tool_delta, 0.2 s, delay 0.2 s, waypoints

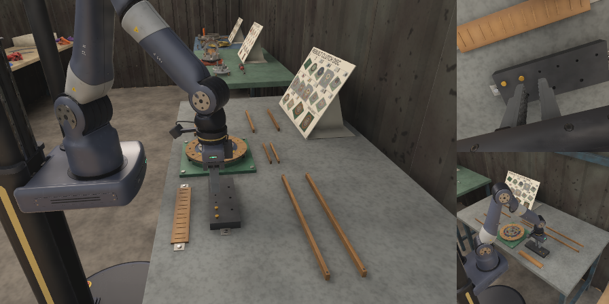R -45 415 639, 0 100 1, -7 -1 100, 18. Base. Camera 498, -1 46 89, 100 3 0

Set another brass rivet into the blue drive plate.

R499479530501500500500 B500500500
